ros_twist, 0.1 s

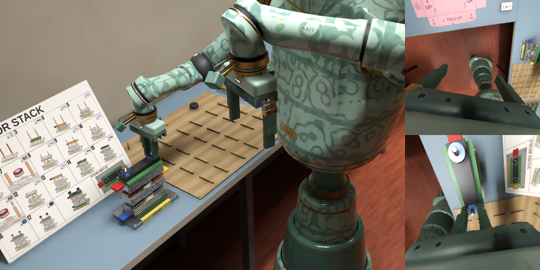R 453 -276 170, 0 -1 -100, 34 -94 1, 22. L 426 255 527, 0 0 -100, 0 -100 0, 110. Base. Camera 880 987 1068, -36 -76 -54, -88 47 -8

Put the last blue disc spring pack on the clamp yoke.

right_twist: {linear: {x: 0.000, y: 0.000, z: 0.000}, angular: {x: 0.00, y: 0.00, z: 0.00}}
right_gripper: {position: 0.000}
left_twist: {linear: {x: 0.000, y: 0.000, z: 0.000}, angular: {x: 0.00, y: 0.00, z: 0.00}}
left_gripper: {position: 0.110}
cmd_vel: {linear: {x: 0.000, y: 0.000}, angular: {z: 0.00}}
